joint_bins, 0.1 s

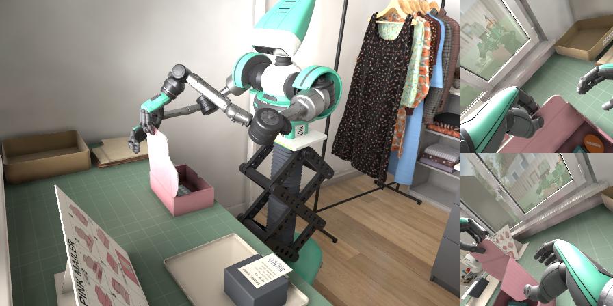R joints 33 46 -29 89 117 -36 12, 583 -148 933, 0 96 -27, 100 0 0, 56, tips 15 12 124, 21 82 125, 4 82 125, -12 82 122, -27 85 109. L joints 81 14 -55 84 42 -89 41, 602 -14 1035, 1 0 -100, -97 22 -1, 0, tips 17 -39 124, 21 -56 126, 6 -53 125, -12 -49 121, -27 -52 109. Torso joints 240. Base. Camera 991 1095 1440, -50 -77 -39, -85 53 3

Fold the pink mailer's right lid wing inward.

128 128 128 128 128 128 128 148 128 128 128 128 128 128 128 128 128 128 128 128 128 128 128 128 128 128 128 128 128 128 9 128 129 128 128 127 128 129 126 128 128 127 128 128 127 128 128 128 128 128
